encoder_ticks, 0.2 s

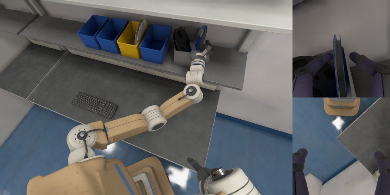R joints 152 -18 -124 70 -55 72 93, 347 6 580, 0 0 -100, 0 100 0, 126, tips 0 -74 146, 0 74 147. L joints 65 1 3 50 50 -14 54, 686 531 584, 65 76 -1, 73 -62 -27, 31, tips 0 24 146, 0 -24 147. Torso joints 524. Camera 258 85 1105, 8 47 -88, 92 -38 -12
3778,1844,641,2845,1423,2866,3110,126,0,-74,146,0,74,147,2788,2055,2084,2620,2614,1884,2667,31,0,24,146,0,-24,147,524

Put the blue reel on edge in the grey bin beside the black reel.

3779,1845,641,2846,1423,2866,3110,126,0,-74,146,0,74,147,2769,2033,2063,2699,2657,1852,2615,31,0,24,146,0,-24,147,524
